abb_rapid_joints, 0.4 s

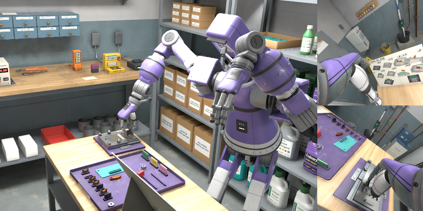R joints 69 130 -92 124 63 -14 45, 210 -526 88, -12 6 -99, 90 -41 -13, 12, tips 17 28 124, 17 65 126, 6 45 63, -10 43 55. L joints 125 25 -47 85 58 -114 43, 568 124 454, 0 -1 -100, -100 0 0, 96, tips 15 12 123, 21 -106 124, 4 -106 125, -13 -107 122. Torso joints 417. Base. Camera 1483 503 834, -78 -52 -35, -57 82 4
T_ROB_R: MoveAbsJ [68.8,129.9,-91.6,124.1,63.5,-14.0,45.4], vmax, fine, tool0;
T_ROB_R: g_MoveTo 12.0;
T_ROB_R: Set_thumb [16.6,27.7,124.0];
T_ROB_R: Set_index [16.8,64.7,125.6];
T_ROB_R: Set_middle [6.2,44.6,63.2];
T_ROB_R: Set_ring [-9.9,43.0,55.2];
T_ROB_L: MoveAbsJ [124.9,24.9,-46.8,84.9,58.4,-113.7,43.0], vmax, fine, tool0;
T_ROB_L: g_MoveTo 96.0;
T_ROB_L: Set_thumb [15.1,12.0,123.1];
T_ROB_L: Set_index [21.1,-105.7,124.2];
T_ROB_L: Set_middle [4.0,-106.2,125.3];
T_ROB_L: Set_ring [-12.5,-106.9,121.5];
Set_torso [416.9];
Set_base [0.0,0.0,0.0];

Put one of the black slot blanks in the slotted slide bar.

T_ROB_R: MoveAbsJ [71.4,128.4,-94.1,123.4,60.4,-15.1,47.0], vmax, fine, tool0;
T_ROB_R: g_MoveTo 0.0;
T_ROB_R: Set_thumb [18.9,48.0,117.8];
T_ROB_R: Set_index [19.0,43.5,118.2];
T_ROB_R: Set_middle [6.2,44.7,63.2];
T_ROB_R: Set_ring [-9.9,43.1,55.2];
Set_base [-0.1,-0.1,0.0];
